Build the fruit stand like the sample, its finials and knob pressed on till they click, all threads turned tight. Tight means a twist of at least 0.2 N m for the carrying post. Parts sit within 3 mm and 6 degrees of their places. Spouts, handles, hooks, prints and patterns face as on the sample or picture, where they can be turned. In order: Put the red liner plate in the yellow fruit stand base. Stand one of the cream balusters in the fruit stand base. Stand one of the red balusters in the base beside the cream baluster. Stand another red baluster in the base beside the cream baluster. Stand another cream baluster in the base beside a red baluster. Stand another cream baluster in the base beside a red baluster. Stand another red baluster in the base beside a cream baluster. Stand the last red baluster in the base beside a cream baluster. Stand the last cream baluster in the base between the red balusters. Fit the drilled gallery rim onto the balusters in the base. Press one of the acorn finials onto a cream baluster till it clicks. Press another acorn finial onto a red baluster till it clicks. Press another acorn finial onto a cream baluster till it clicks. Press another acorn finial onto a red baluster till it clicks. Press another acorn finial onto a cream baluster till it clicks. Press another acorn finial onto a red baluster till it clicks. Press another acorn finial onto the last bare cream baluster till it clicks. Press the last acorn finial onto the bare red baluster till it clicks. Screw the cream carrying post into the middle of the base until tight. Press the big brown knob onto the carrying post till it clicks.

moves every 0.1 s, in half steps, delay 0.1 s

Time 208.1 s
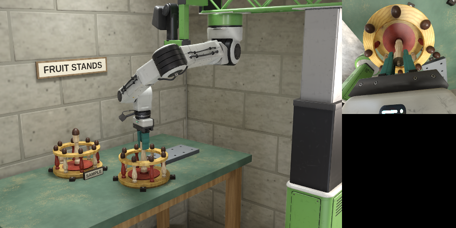C512 R471621640500600500448500585026e500523573

hold
hold
hold
hold
hold
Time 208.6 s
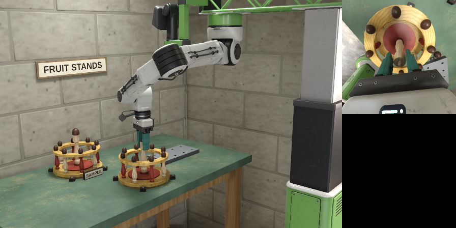C512 R471621639500600500450500586040e500523573

hold
hold
Re505510496
Re518538490
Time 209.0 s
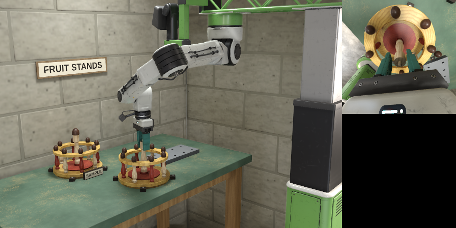C512 R471621639500600500451500587041e500523573

Re534568483
Re537574486
Re537576490
Re535574496
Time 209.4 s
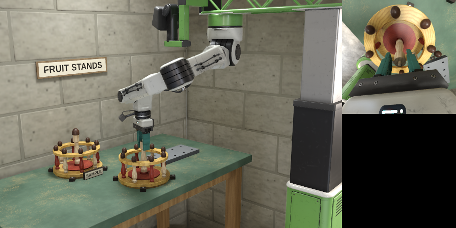C512 R471621639500600500451500587041e506534570

Re537576502
Re536576506
Re536576511
Re529566514
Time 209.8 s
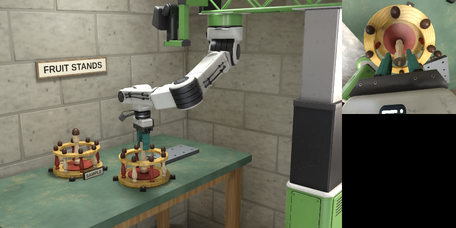C512 R471621639500600500451500587041e514550570

hold
hold
R500484500
R499466502
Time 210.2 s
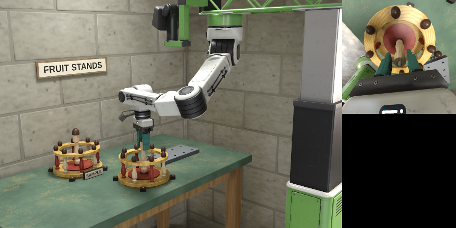C512 R471621639500600500451500587041e518559571

R501446503
R500434507
R501440524500502500500
R500456545500502500510
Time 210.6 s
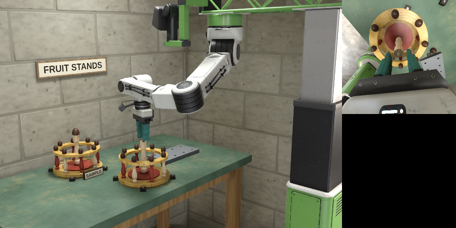C512 R471609640500600500451500587041e515554570

R500482571500502500500
R500506587500502500500
R499526596
R499538596500502500500
